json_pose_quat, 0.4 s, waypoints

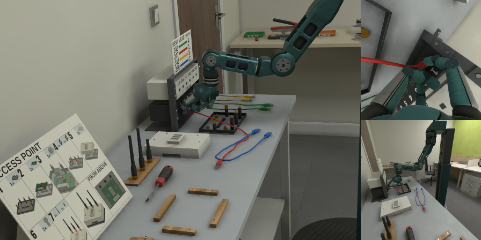R 532 356 864, 63 30 -72, 66 29 70, 24, tips 0 30 106, 13 8 148, -13 8 148. Base. Camera -858 1804 1556, 66 -67 -34, -73 -68 -8
{"arm": {"position": [0.532, 0.356, 0.864], "rotation": [0.200, 0.503, 0.777, 0.320], "gripper": 0.024, "thumb": [0.000, 0.030, 0.106], "index": [0.013, 0.008, 0.148], "middle": [-0.013, 0.008, 0.148]}, "base": [0.000, 0.000, 0.000]}

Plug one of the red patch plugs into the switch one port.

{"arm": {"position": [0.533, 0.356, 0.865], "rotation": [0.200, 0.503, 0.777, 0.321], "gripper": 0.041, "thumb": [0.000, 0.030, 0.105], "index": [0.023, 0.013, 0.150], "middle": [-0.023, 0.013, 0.150]}}
